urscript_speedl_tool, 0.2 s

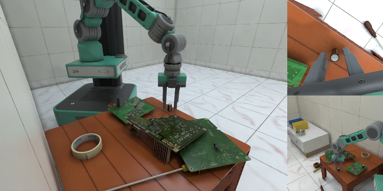R 112 313 587, 0 100 0, 99 0 -10, 36. Camera 686, -1 41 91, 100 2 0

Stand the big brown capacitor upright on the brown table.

speedl(in_tool([-0.001, -0.002, 0.005, 0.00, 0.00, 0.00]), a=5)
rq_move(184)
